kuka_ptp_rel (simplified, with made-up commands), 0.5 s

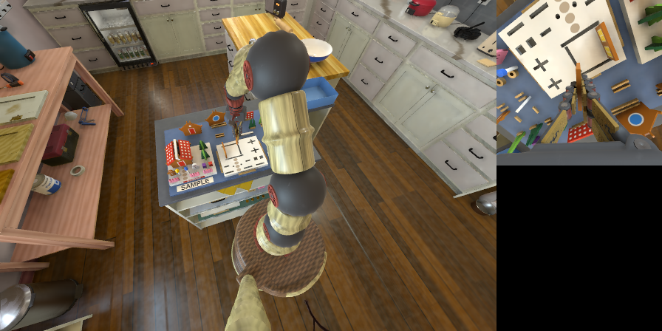R joints 20 9 27 98 -1 44 28, 542 -183 131, 3 -2 -100, 74 67 1, 6. Torso joints 219. Base. Camera 30 148 834, 39 -31 -87, -62 -79 0

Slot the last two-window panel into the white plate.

PTP_REL {A1 -0.36, A2 -3.37, A3 2.22, A4 5.03, A5 0.87, A6 -4.50, A7 -19.87}
GRIP(0.0)
